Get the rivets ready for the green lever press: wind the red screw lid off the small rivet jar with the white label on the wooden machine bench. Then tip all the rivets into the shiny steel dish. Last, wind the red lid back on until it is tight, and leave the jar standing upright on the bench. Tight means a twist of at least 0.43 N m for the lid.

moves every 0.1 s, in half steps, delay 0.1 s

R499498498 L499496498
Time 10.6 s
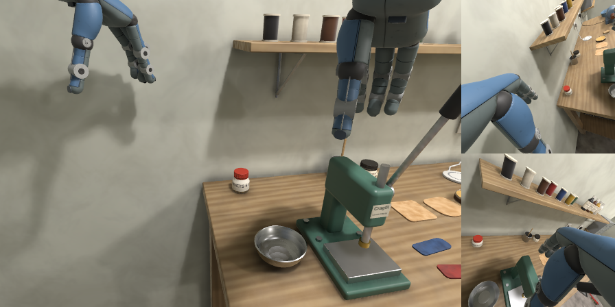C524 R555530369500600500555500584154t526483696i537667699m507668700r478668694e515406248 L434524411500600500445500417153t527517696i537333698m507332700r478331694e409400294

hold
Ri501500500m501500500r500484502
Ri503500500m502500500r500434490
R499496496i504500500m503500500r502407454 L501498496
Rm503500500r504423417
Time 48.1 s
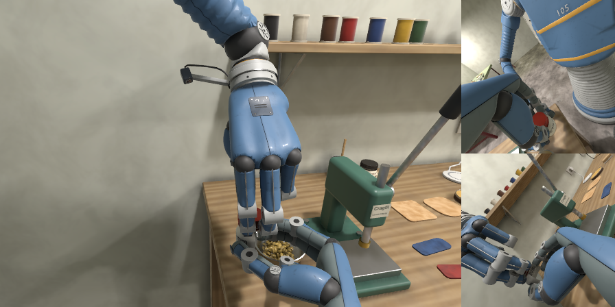C524 R514586352421502562562504579047t525535698i542607700m511609699r481569590e575565183 L511572353508600500488501599036t532458698i541394700m510397699r481431590e432443346

hold
Rt505536491
Lt492469491i497519495
hold
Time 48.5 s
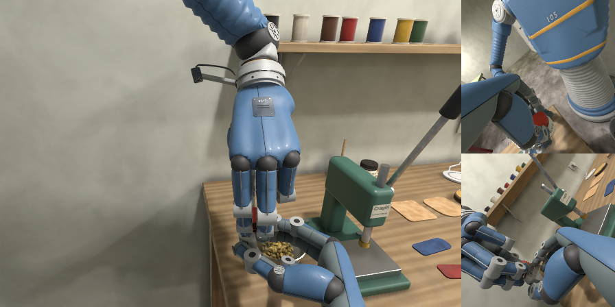C524 R514586352419502559559504581046t525535698i542607700m510606699r481569590e578562185 L511572352508600500498500600036t533458698i541394700m511397699r481431590e434444346

hold
R494492499500496500500 L496496501501508502500t491469490
R494492499500494500500 L496496501501510502500
L496496501502512500500t490469490
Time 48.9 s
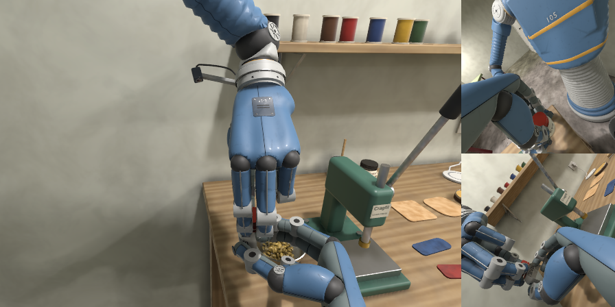C524 R514586352419502559559504581046t526535698i542607700m510606699r481569590e578562185 L511572352507600500499500600036t533458698i541394700m511397699r481431590e434445346

R494492499500494500500 L496498501502512500500
Lt489469490
hold
Lt488469490i499519494
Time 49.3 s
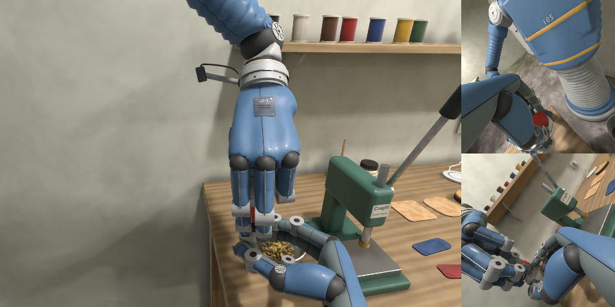C524 R514586352419502558558505581046t526535698i542607700m510606699r481569590e579560187 L511572352507600500504500600036t532458698i540394700m511397699r481431590e435445345

hold
hold
R496496499500500500500
Rt504535491m500489497 Lt488470490
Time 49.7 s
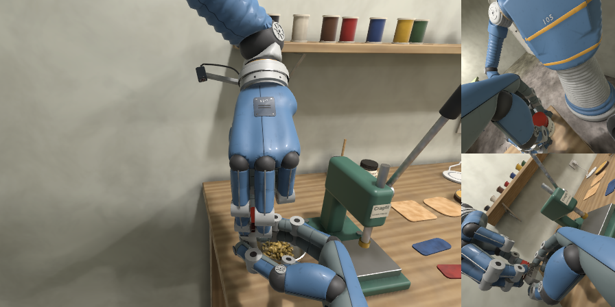C524 R514586352419502558558505581046t526535698i542607700m510606699r481569590e579560186 L511572352507600500504500600036t531458698i542394700m511396699r481431590e435446345

R494494499
hold
hold
hold
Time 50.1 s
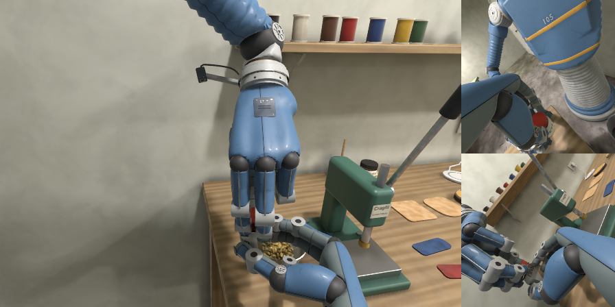C524 R515587352420502559559505580045t525535698i542607700m510606699r481569590e578562185 L511572352507600500503500600036t529458698i542395700m511396699r481431590e435446345

R492494500t502518496i499493498m500495498
Rt499500500i500499500m500499500
Rt500499500i500501500m500502500
Rt500496500i500502500m500505501
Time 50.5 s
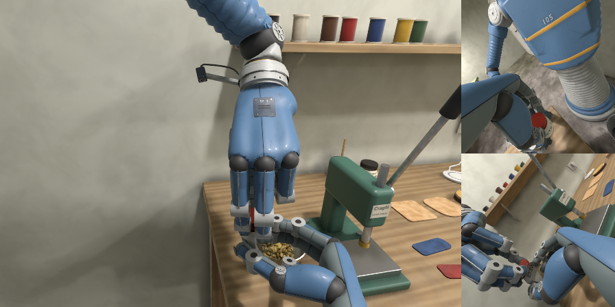C524 R515587352419502559559505581047t525534699i542608700m510605698r481569590e578562185 L511572352507600500504500600035t518456697i542397699m512393700r481431590e435446345

Rt500497500i500503500m500505501 Lt506472493i497514496m500517495
Rt500494500i500508500m500509501r500498504
Rt501489499i499518499m500516500r500497509 Lt511472493
Rt501483500i499523500m500523500r500496510
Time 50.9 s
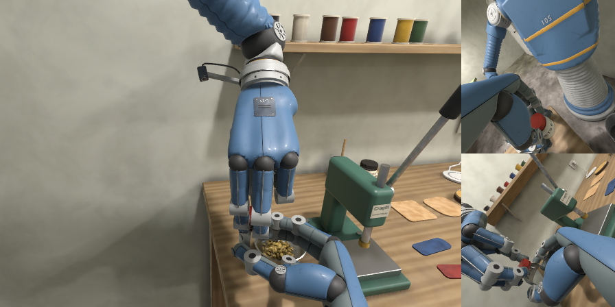C524 R515586352419502558558505581060t525529699i542615700m510614700r481567592e579560187 L511572353507600500505500600035t514456696i541399699m513393700r481431590e435446345

Rt501482500i500521500m501523500r500498510 Lt511471493m498517494
Ri500512500r500499507
Rr500500505
Lt509470492
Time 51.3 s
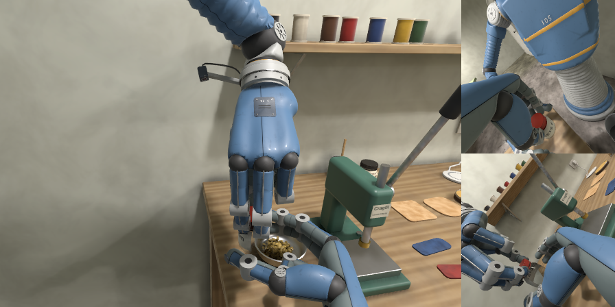C524 R514586352419502558558505581104t526510698i542639700m511639700r481564604e579560187 L511572353507600500505500600035t519457697i541398699m512394700r481431590e435446345

L496496499
Rt500501500r500500501
hold
Lt508469492
